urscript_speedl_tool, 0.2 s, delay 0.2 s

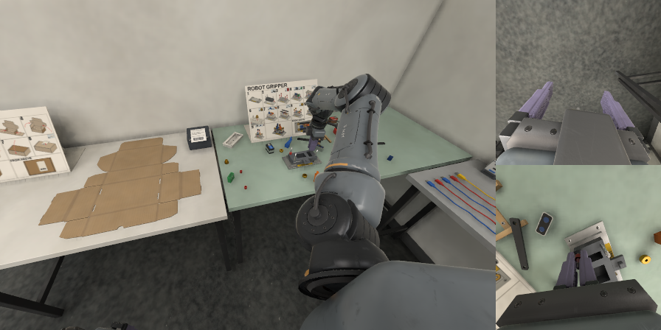R 321 589 742, 0 100 0, -1 0 -100, 11. L -321 673 1, 0 100 0, 10 0 99, 94. Base. Head -84 44. Camera 1448, 0 69 72, 100 0 0

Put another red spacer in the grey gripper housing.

speedl(in_tool([0.000, 0.000, 0.011, 0.00, 0.00, 0.00]), a=5) # right
rq_move(255) # right
speedl(in_tool([0.000, 0.000, 0.000, 0.00, 0.00, 0.00]), a=5) # left
rq_move(0) # left
set_base([0.000, 0.000, 0.00])
set_head([0.00, 0.00])
